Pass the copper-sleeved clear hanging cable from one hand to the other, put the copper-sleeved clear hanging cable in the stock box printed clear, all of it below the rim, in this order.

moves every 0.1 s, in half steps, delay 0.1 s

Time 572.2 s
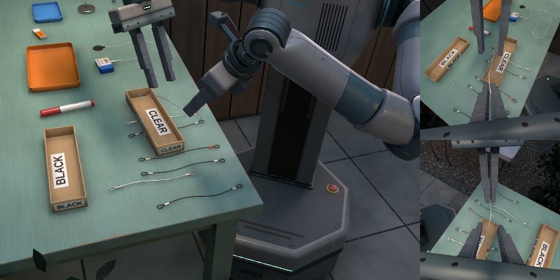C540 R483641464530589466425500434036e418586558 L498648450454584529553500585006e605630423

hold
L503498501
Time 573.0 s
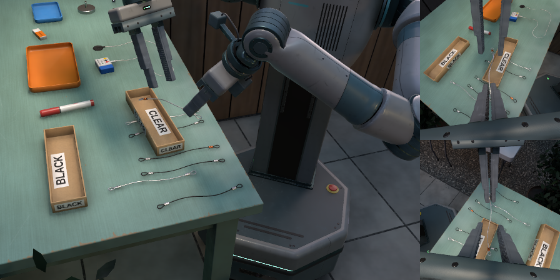C540 R483641464530589466425500434036e418586559 L498648450454584529553500585006e605629423

hold
hold
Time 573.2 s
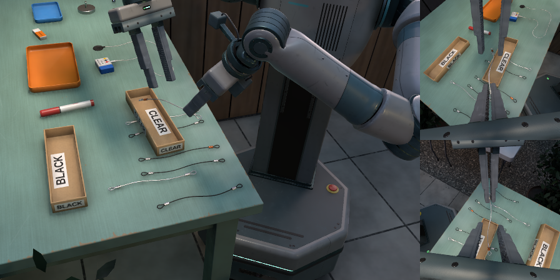C540 R483641464530589466425500434036e418586559 L498648450454584529553500585006e605629423

hold
hold
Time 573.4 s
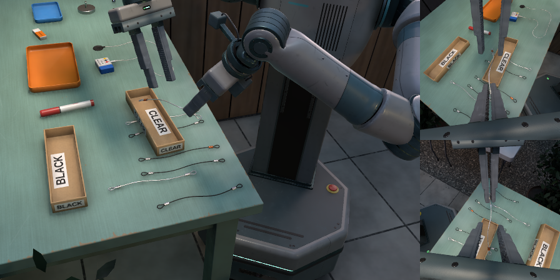C540 R483641464530589466425500434036e418586559 L498648450454584529553500585006e605629423

R507510496500502500500
R513524491500504500500
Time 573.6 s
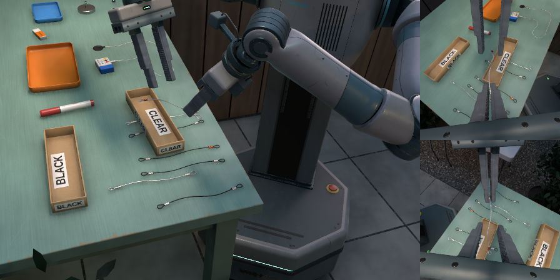C540 R483641464530589466425500434036e418586559 L498648450454584529553500585006e605629423

R518538488500508500500
R522544486500508500500
